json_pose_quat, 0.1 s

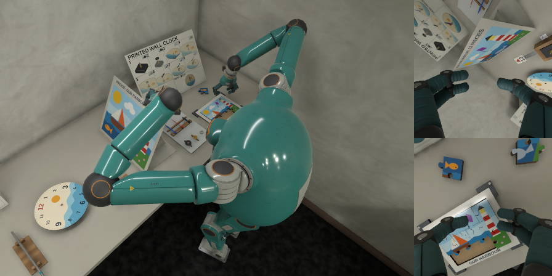R 315 -428 67, 18 -10 -98, -65 -76 -4, 46, tips 0 -32 130, 12 30 131, -12 31 131. L 404 102 350, 61 -22 -76, -26 85 -46, 45, tips 0 31 130, 12 -31 131, -12 -31 131. Base. Camera -60 604 1077, 24 -56 -80, -88 -47 7
{"right": {"position": [0.315, -0.428, 0.067], "rotation": [0.016, 0.931, -0.349, 0.103], "gripper": 0.046, "thumb": [0.000, -0.032, 0.130], "index": [0.012, 0.030, 0.131], "middle": [-0.012, 0.031, 0.131]}, "left": {"position": [0.404, 0.102, 0.350], "rotation": [0.293, -0.203, 0.915, -0.188], "gripper": 0.045, "thumb": [0.000, 0.031, 0.130], "index": [0.012, -0.031, 0.131], "middle": [-0.012, -0.031, 0.131]}, "base": [0.000, 0.000, 0.000]}

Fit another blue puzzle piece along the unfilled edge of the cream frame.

{"right": {"position": [0.322, -0.463, 0.067], "rotation": [0.061, 0.975, -0.166, 0.133]}, "left": {"position": [0.405, 0.102, 0.350], "thumb": [0.000, 0.032, 0.130]}}
